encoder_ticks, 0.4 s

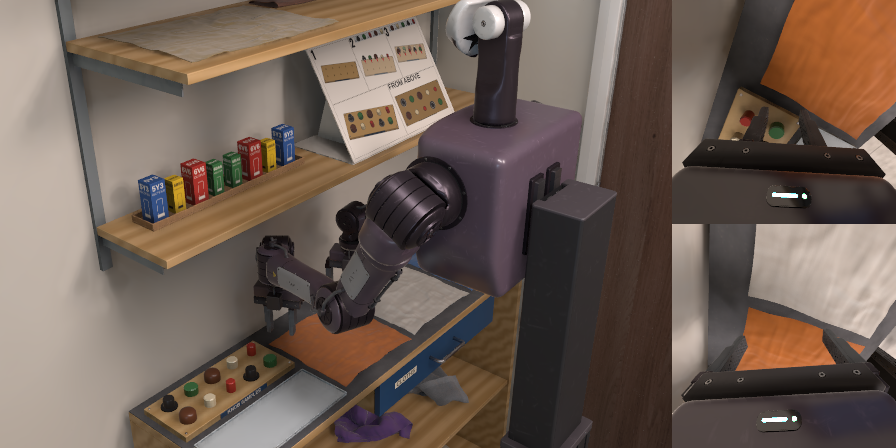R joints 14 -1 -3 75 -5 -89 75, 524 -195 892, 0 0 -100, -92 -39 0, 110. L joints 28 -5 -17 57 -34 -84 -14, 545 48 898, 0 0 -100, -91 -42 0, 44. Torso joints 916. Base. Camera -575 1154 1966, 58 -68 -45, -76 -64 -1
2207,2041,2013,2900,1996,1039,2900,110,2363,1986,1851,2697,1666,1095,1889,44,916,0,0,2048

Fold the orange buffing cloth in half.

2275,2025,1994,2793,2084,1075,2993,70,2417,1982,1813,2611,1617,1142,1793,44,916,0,0,2048
